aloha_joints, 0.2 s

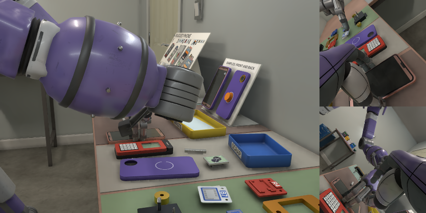R joints 43 63 -43 77 150 -82 -130, 391 -250 109, 20 69 -70, -29 72 63, 17, tips 15 24 124, 15 69 126, 6 43 74, -10 40 66. L joints 58 8 -61 83 58 -65 -37, 406 -128 14, 0 0 -100, 1 100 0, 69, tips 15 -5 124, 23 -88 125, 6 -89 125, -10 -42 56. Torso joints 484. Base. Camera 262 -834 268, 28 93 -25, 96 -28 1
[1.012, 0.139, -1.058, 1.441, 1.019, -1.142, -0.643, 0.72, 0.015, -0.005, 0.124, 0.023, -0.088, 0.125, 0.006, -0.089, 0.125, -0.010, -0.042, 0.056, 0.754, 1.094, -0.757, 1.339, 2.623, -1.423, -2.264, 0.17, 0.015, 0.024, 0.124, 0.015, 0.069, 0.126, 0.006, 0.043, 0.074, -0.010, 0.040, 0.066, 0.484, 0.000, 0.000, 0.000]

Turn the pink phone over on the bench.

[1.003, 0.157, -1.039, 1.475, 1.031, -1.135, -0.639, 0.56, 0.016, -0.022, 0.124, 0.023, -0.080, 0.125, 0.006, -0.081, 0.125, -0.010, -0.042, 0.056, 0.753, 1.056, -0.763, 1.316, 2.600, -1.414, -2.276, 0.17, 0.015, 0.025, 0.124, 0.014, 0.069, 0.126, 0.006, 0.043, 0.074, -0.010, 0.040, 0.066, 0.483, 0.000, 0.000, 0.000]
